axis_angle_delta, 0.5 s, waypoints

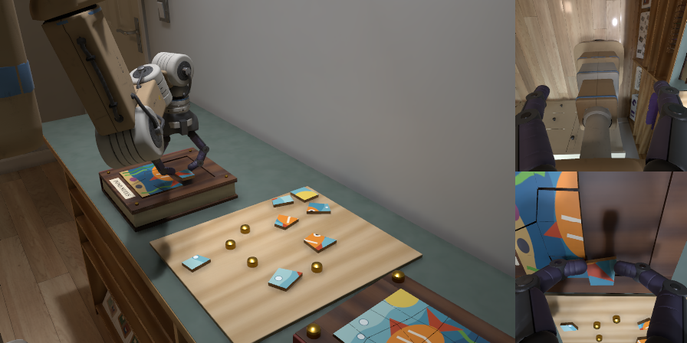R 207 -520 68, -3 3 -100, -5 -100 -3, 30, tips 0 -24 130, 0 22 131. L 282 -31 330, 0 0 -100, 0 -100 0, 126, tips 0 75 146, 0 -74 147. Base. Camera -726 -132 551, 76 -48 -44, -55 -84 -3

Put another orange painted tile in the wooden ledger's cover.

right position: 0.1 0.0 -0.8; rotation: -0.73 -0.57 0.38 2.7; gripper: 1.5; thumb: 0.0 0.8 -0.4; index: 0.0 -1.3 -0.6
left position: 0.0 0.0 0.0
base: 0.0 0.0 0.0
